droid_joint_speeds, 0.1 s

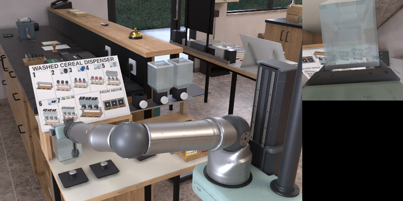R joints -9 76 -71 101 -64 1 144, 466 -526 190, 2 -94 -35, 100 2 1, 100. Torso joints 482. Base. Camera 719 710 809, -44 -82 -38, -88 47 0

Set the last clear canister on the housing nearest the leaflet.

[-0.44, 0.08, -0.41, 0.56, 0.12, -0.38, -0.02, 0.18, 0.000, 0.000, 0.000, 0.00]
